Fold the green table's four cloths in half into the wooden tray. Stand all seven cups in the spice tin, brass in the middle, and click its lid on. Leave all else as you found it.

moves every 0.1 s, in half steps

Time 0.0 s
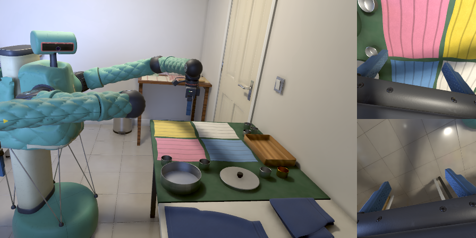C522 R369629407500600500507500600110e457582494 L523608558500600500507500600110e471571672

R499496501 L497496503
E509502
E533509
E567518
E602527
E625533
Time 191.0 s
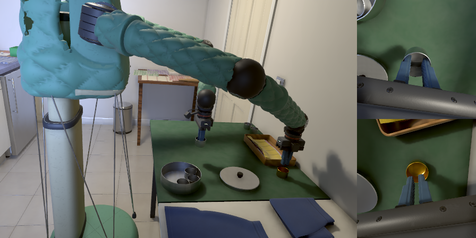C522 R638646507500600500599500514010e548535434 L538636526500600500487500599022e538538646

R504498503 L441500419
L441500417
L445500418
L447500418
L445502418
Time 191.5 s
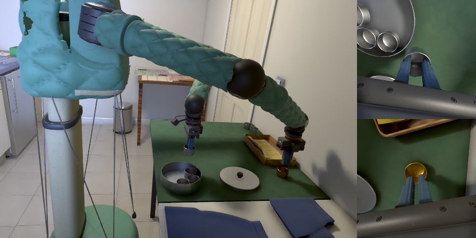C522 R638646508500600500599500514010e548535435 L524637504500600500487500599022e541544625

L443504415
L445504414
L449504416
L449506416
L458508427
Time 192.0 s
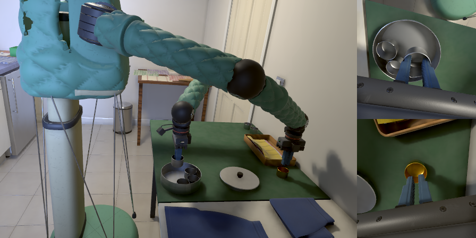C522 R638646508500600500599500514010e548535435 L510639482500600500487500599022e540550601

L463510436
L472508452
L480504467
L488502484
hold
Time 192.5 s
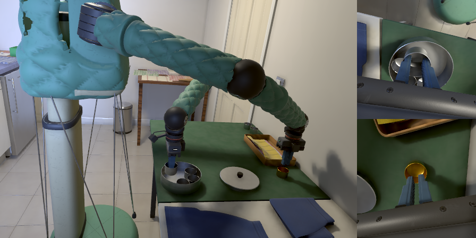C522 R638646508500600500599500514010e549535436 L505642472500600500487500599022e537554589

hold
hold
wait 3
R498494500
hold
hold
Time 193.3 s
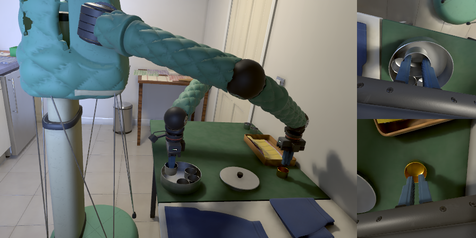C522 R638646507500600500599500514010e548535435 L505642472500600500487500599022e537554589

hold
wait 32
L500502500
L502506498
L503512496
L500514498
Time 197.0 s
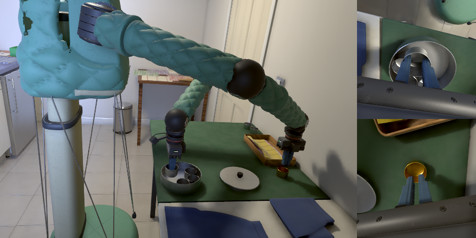C522 R638646507500600500599500514010e549535435 L506644471500600500487500599022e537555588

L498518500
L498522502
L498526502
L498526502
L498526502
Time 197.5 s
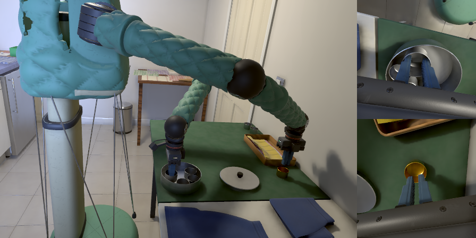C522 R638646507500600500599500514010e549535435 L506651471500600500487500599022e535558588

L498526502
L496522499
L496516499
L496510499
L498506502
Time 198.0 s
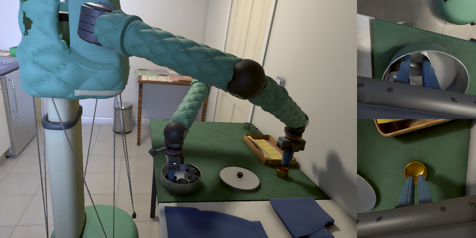C522 R638646507500600500599500514010e549535435 L506656471500600500487500599022e534561587

L498502502
hold
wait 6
L498498502500500498495
hold
L498496502500500500500
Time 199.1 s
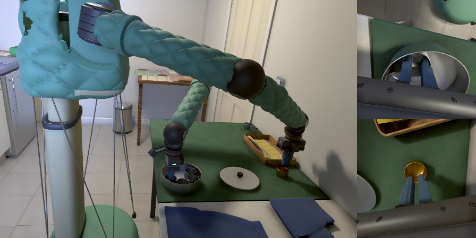C522 R638646507500600500599500514010e549535435 L506657471500600500487500599017e534561586

hold
hold
L498498502500500500492
hold
L498496502
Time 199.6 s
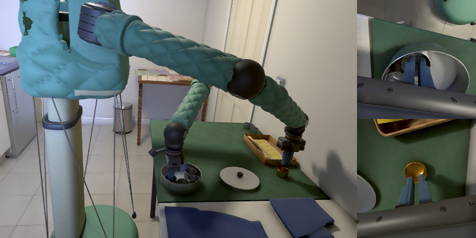C522 R638646507500600500599500514010e549535435 L506656471500600500487500599008e534561587

L498490500
L498484502
L498470502
L498456502
L498450500
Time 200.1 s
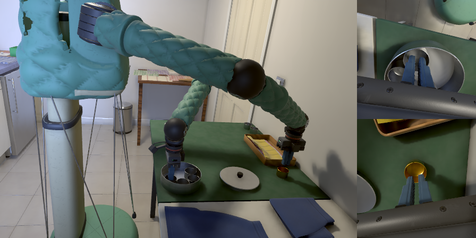C522 R638646507500600500599500514010e549535435 L506651471500600500487500599008e535558587

L498452502
L496462501
L498472502
L498486502
hold
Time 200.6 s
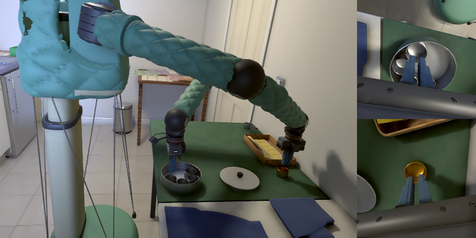C522 R638646507500600500599500514010e549535435 L506643471500600500487500599008e537554588

hold
L504494513
L514490528
L526486546500498500500
L532484561
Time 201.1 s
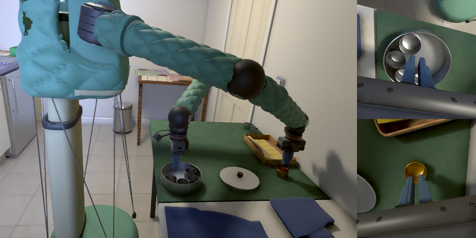C522 R638646507500600500599500514010e549535436 L510641477500600500486500599008e538552593

L542484575
L551484584
L556486589
R496496501 L558488589
L557492587
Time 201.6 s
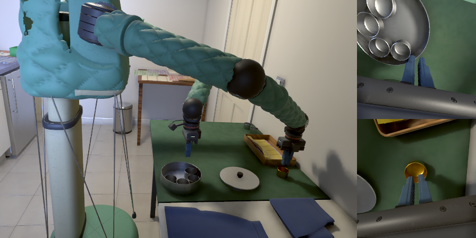C522 R638646508500600500599500514010e548535435 L524639499500600500486500599008e541546615

L557492587
L560492589
L558492587
L560492587
L559492585
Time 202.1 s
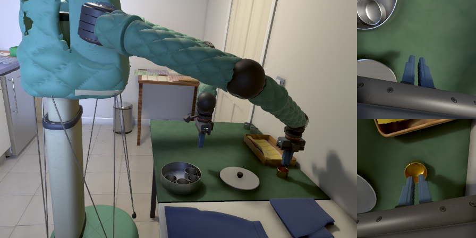C522 R638646508500600500599500514010e548535435 L540637521500600500486500599008e540540637

L562494588
L562496588
L561496583
L563494586
L561494583
